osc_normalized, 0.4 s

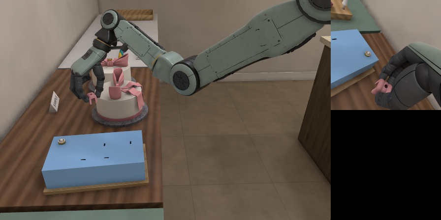R 742 60 1058, -1 0 -100, 36 93 0, 25, tips 20 34 149, 31 78 150, 8 78 150, -13 51 68. Base. Camera 14 631 1523, 50 -70 -51, -82 -58 -1

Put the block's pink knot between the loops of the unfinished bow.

[0.212, -0.559, 0.129, -0.003, -0.003, -0.391, 0.83, 0.000, 0.000, 0.000, 0.000, 0.000, 0.000, 0.000, 0.000, 0.000, 0.000, 0.000, 0.000, 0.000, 0.000, 0.000]
